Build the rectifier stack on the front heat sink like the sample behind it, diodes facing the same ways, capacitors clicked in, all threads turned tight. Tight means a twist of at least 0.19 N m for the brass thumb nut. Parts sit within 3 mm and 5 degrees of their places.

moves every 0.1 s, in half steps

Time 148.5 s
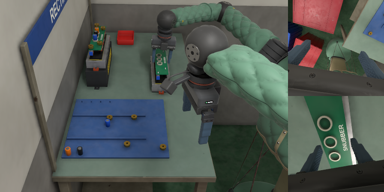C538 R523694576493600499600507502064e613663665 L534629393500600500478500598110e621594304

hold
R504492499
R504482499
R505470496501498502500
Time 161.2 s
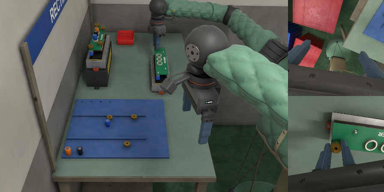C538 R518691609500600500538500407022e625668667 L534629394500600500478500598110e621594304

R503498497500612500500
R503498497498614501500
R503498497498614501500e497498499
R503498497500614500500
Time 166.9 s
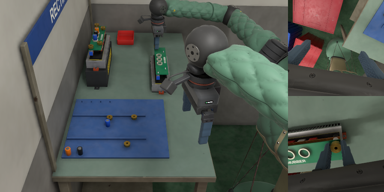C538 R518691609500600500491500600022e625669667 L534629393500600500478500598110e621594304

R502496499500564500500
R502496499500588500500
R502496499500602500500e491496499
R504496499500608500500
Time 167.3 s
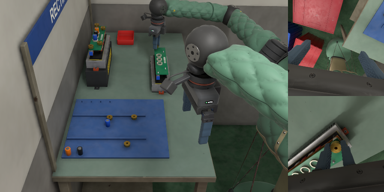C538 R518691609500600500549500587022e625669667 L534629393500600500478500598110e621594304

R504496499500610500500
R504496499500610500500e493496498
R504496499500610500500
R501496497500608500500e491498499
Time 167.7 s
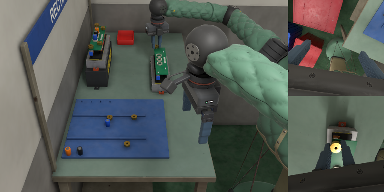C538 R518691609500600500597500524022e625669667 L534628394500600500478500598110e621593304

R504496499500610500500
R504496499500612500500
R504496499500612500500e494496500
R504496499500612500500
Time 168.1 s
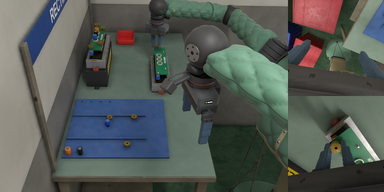C538 R518691609500600500585500447022e625669667 L534629393500600500478500598110e621594304

R504496499500612500500
R503496497500610500500e494498500
R503496497500610500500
R503496497500610500500
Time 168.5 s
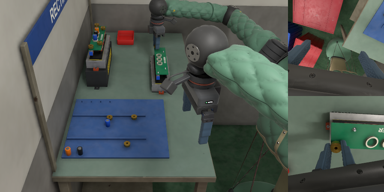C538 R517691609500600500519500402022e625669667 L534629394500600500478500598110e621594304

R504496499500610500500e493496498
R504496499500610500500
R504496499500610500500
R503496497500612500500e491498499
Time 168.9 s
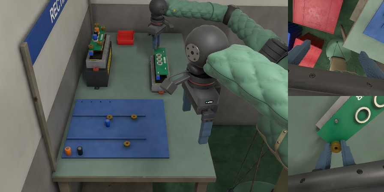C538 R517691609500600500450500413022e625668667 L534629394500600500478500598110e621594304

R503496497500610500500
R503496497500610500500
R503496497500612500500e491498499
R504496499500610500500
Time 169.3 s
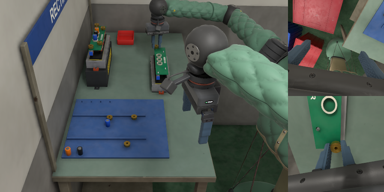C538 R518691609500600500401500486022e625668667 L534629394500600500478500598110e621594304

R504496499500610500500
R501496497500606500500e494496500
R501496497500590500500
R501496497500570500500
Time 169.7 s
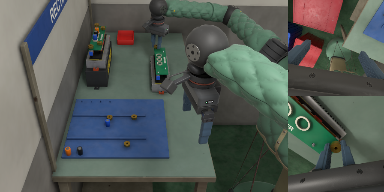C538 R518691609500600500418500557022e625668667 L534628394500600500478500598110e621594304

R504496499500538500500
R504496499500512500500
hold
hold
R501496497500500500510
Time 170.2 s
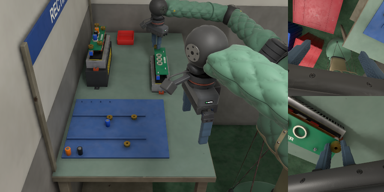C538 R518691609500600500429500571022e625668667 L534629393500600500478500598110e621594304

hold
hold
hold
R504496499500494500500
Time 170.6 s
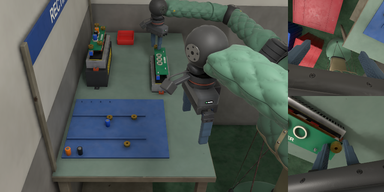C538 R517691609500600500429500571032e625668667 L534629393500600500478500598110e621594304

R504496499500470500500
R502496499500442500500e494502500
R502496499500414500500
R502496499500398500500
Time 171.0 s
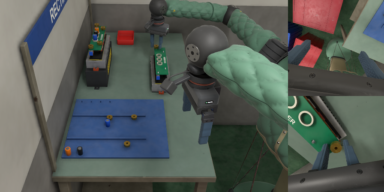C538 R518691609500600500404500529032e625669667 L534629394500600500478500598110e621594304

R502496499500390500500e491498499
R504496499500388500500
R504496499501386502500
R501496497501388502500e493496498
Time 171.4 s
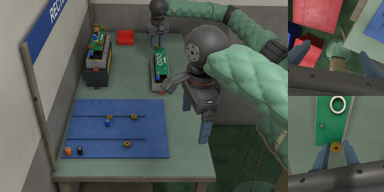C538 R518691609499600500413500450032e625668667 L534629394500600500478500598110e621594304

R502496499500386500500
R502496499500386500500e491498499
R504498499502388499500
R501496497502388499500
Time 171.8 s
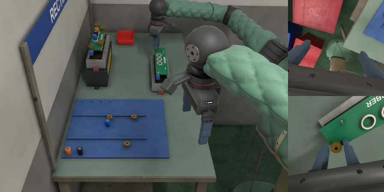C538 R518691609500600500479500402032e625669667 L534629393500600500478500598110e621595304

R501494497500388500500e491498499
R504496499500388500500
R504496499500388500500
R502498499500388500500e493498498
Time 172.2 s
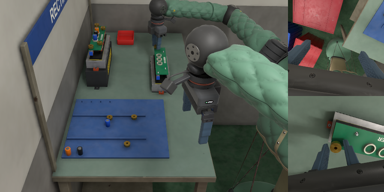C538 R518691609500600500548500413032e625668667 L534629394500600500478500598110e621594304

R502496499500386500500
R502496499500386500500
R504498499500386500500e494498500
R501496497500388500500
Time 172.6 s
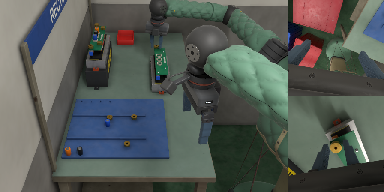C538 R518691609500600500599500487032e625668667 L534629393500600500478500598110e621594304

R502496499500386500500e491500499
R502494499500386500500
R504496499500386500500
R503496497500386500500e491500499
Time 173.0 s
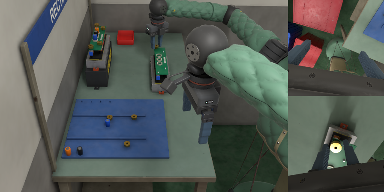C538 R518691609500600500582500557032e625668667 L534629394500600500478500598110e621594304

R501496497500388500500
R502496499500388500500
R502496499500388500500e493496498
R504496499500390500500
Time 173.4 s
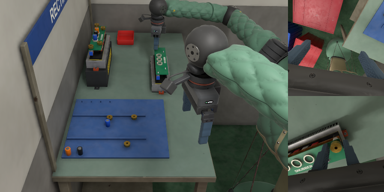C538 R517691609500600500504500600032e625669667 L534628394500600500478500598110e621594304

R502496499501408502500
R504500499502432499468
R501496497502462499500e487500499
hold
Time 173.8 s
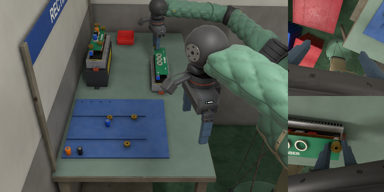C538 R517691609500600500463500593024e625669667 L534629393500600500478500598110e621594304

R502496499
hold
hold
R504496499498506501500
R504496499498530501500
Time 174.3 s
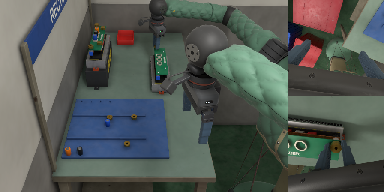C538 R517691609500600500465500593024e625669667 L534629393500600500478500598110e621594304

R504496499500558500500
R504496499500586500500
R504496499500604500500e491498499
R504496499500610500500
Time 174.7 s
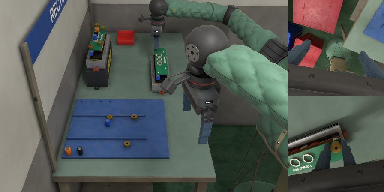C538 R517691609500600500520500598024e625669667 L534629393500600500478500598110e621594304

R504496499500614500500
R503496497500614500500e491496499
R503496497500612500500
R503496497500614500500
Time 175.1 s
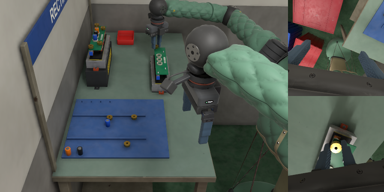C538 R517691609500600500580500559024e625669667 L534628394500600500478500598110e621594304

R503496497500612500500e491496499
R503496497500612500500
R503496497500612500500
R503496497500614500500e493498498
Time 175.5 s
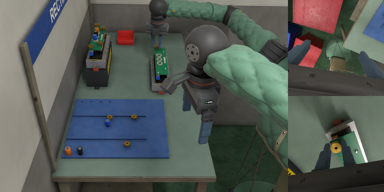C538 R518691609500600500598500480024e625668667 L534629394500600500478500598110e621594304

R503496497500612500500
R503496497500614500500
R503496497500612500500e494498500
R501496497500612500500
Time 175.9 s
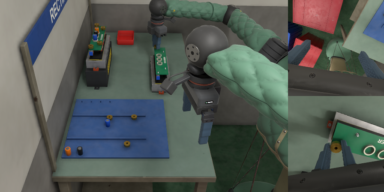C538 R518691609500600500553500415024e625668667 L534629394500600500478500598110e621594304

R501496497500614500500
R501496497500612500500e494498500
R501496497501614502500
R501496497501612502500
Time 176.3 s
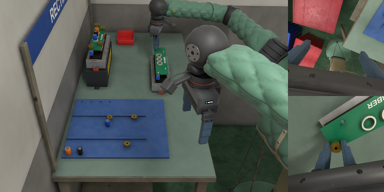C538 R518691609500600500463500407024e625669667 L534629393500600500478500598110e621594304

R501496497500614500500e491498499
R502496499500612500500
R502496499500614500500
R502496499500614500500e494496500
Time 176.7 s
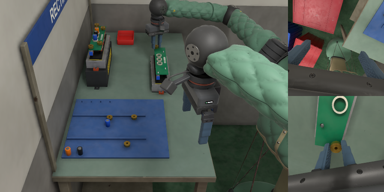C538 R518691609500600500407500464024e625668667 L534629393500600500478500598110e621594304

R502496499500614500500
R502496499500614500500
R502496499500608500500e491496499
R502496499500592500500
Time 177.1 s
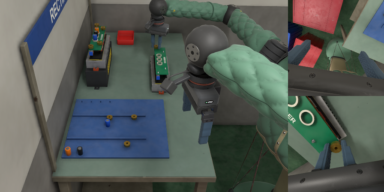C538 R517691609500600500410500544024e625668667 L534629393500600500478500598110e621594304

R502496499500570500500
R504496499500538500500
hold
hold
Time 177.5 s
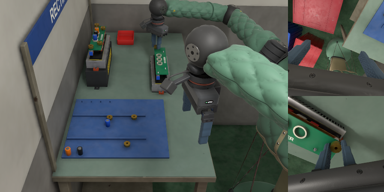C538 R517691609500600500429500571024e625668667 L534629394500600500478500598110e621595304

R504496499500500500510
R504496499500500500508
hold
hold
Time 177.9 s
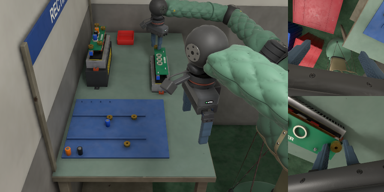C538 R518691609500600500429500571032e625668667 L534629394500600500478500598110e621595304

hold
R501498497500482500500
R501498497500456500500
R502496499501428502500e490502497
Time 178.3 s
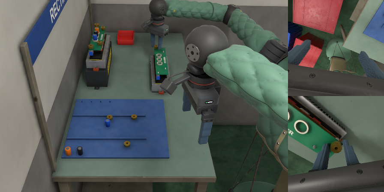C538 R518691609500600500416500554032e625668667 L534629394500600500478500598110e621595304

R502496499501406502500
R502496499500394500500
R504496499502390499500e491494499
R504496499502388499500
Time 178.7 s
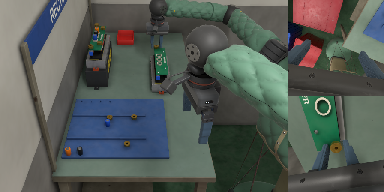C538 R518691609500600500400500491032e625668667 L534629394500600500478500598110e621594304

R501496497500388500500e491500499
R501496497500388500500
R502496499500388500500
R504498499500388500500e493500498
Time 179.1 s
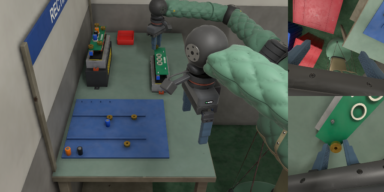C538 R518691609500600500448500415032e625668667 L534629394500600500478500598110e621594304

R502496499500390500500
R502494499501390502500
R504498499500390500500e496498500
R504496499500390500500
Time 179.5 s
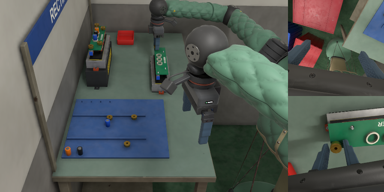C538 R518691609500600500515500401032e625669667 L534629393500600500478500598110e621594304

R502496499500388500500e491498499
R502498499500390500500
R501496497500388500500
R501494497500390500500e491498499
